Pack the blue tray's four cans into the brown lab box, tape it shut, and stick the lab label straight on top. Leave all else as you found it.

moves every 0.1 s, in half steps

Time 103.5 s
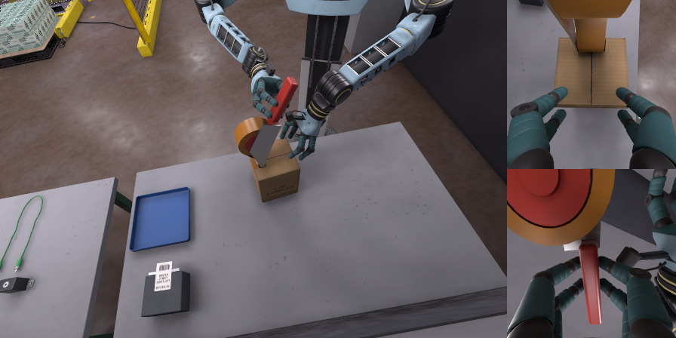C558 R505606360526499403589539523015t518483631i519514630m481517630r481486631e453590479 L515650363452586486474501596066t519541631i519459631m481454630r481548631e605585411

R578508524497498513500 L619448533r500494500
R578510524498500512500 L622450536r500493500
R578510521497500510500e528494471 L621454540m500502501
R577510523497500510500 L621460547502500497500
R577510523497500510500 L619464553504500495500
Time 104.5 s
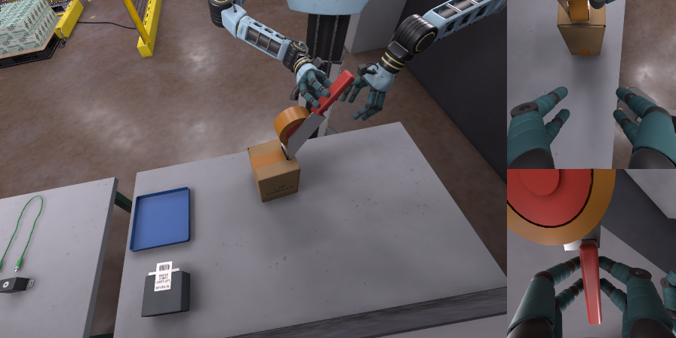C558 R538611369526499404579558521015t518483631i519514630m481517630r481486631e465589468 L568635386456589488474501597066t519541631i519459631m481459631r481541631e657575426

R539508515498500509500e525496481 L605484581504500488500
R537508514497500513500 L603484579503500490500
R539508515496500518500 L601484578503502490500
R542510515494500521500t501528485i500465476r500538473 L586486568505502491500
R546514516495500522500 L566488555
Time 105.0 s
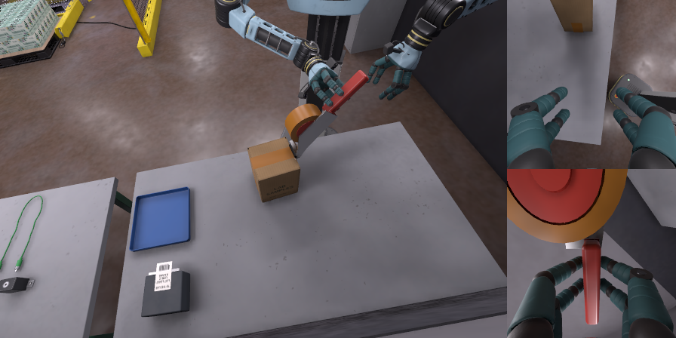C558 R547614372526499404571568519015t519486630i519517630m481516630r481485631e471588464 L589632401462592489474501597066t519541631i519459631m481459631r481541631e674577446

R542522515495500519500t500526487i500462475 L543492536504500495500
R534530512496500515500
R521532509497500510500
R509530507497500508500
R501522506497500510500
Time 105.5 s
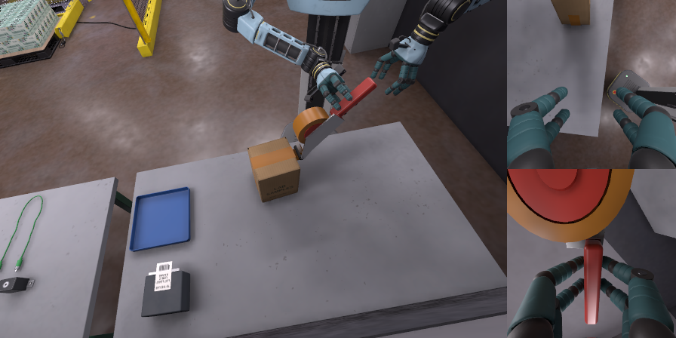C558 R553620373526499404565574517015t519486630i519517630m481516630r481485631e477591462 L593631404463593490474500597066t519541631i519459631m481459631r481541631e677578452

R495512503496500515500
R493504502495500519500
R493498502494500521500
R493504502495500519500t500523488i500460474r500539472e502488497
R493514502
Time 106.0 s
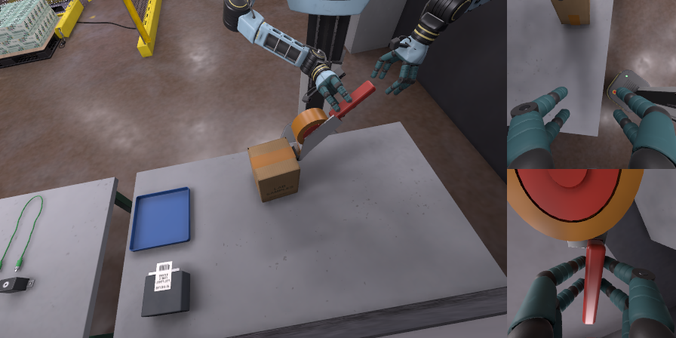C558 R553622373527500404557581516015t519488630i519519631m481516630r481485631e477591462 L594631404463592490474500597066t519541631i519459631m481459631r481541631e677578452

R492524501
R492528501
R492528501t499521489i500458473
R493530502
R486518499499500502500
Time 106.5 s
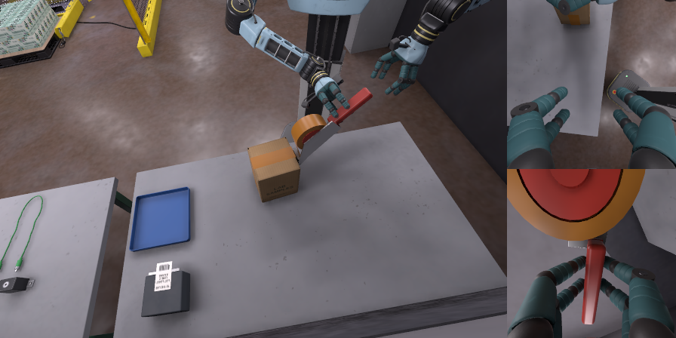C558 R553627373527500404557581516015t519488630i519519631m481516630r481485631e478594462 L594631404463593490474500597066t519541631i519459631m481459631r481541631e677578452

R474498497502502494500
R462482493504502485500e477486507
R455474492505502481500
R453472491505500481500
R453472491505500481500
